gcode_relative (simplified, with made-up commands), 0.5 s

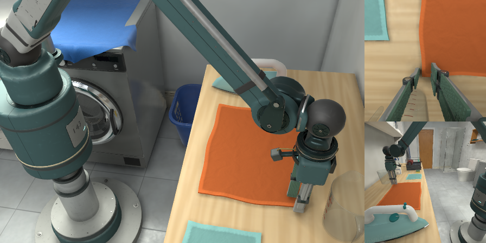R 926 -260 831, 0 0 -100, 3 100 0, 35. Camera 759 -850 1662, -17 70 -69, 98 19 -6

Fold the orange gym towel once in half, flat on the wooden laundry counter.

G91 G1 X-0.2 Y0.0 Z-3.9
